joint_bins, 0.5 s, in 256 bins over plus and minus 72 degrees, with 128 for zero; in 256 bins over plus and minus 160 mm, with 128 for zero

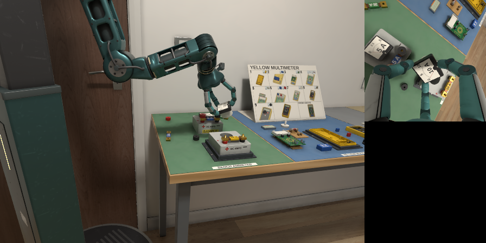R joints 50 9 102 44 -95 74, 429 -276 137, 38 -30 -88, -56 -83 4, 59, tips 0 -37 152, 33 19 152, -34 20 152. Torso joints 779. Base. Camera -276 -637 352, 74 58 -34, 62 -78 3

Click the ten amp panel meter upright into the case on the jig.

134 132 122 121 150 188 77 128 128 128 128 128 128 128 128 128 128 128 128 128
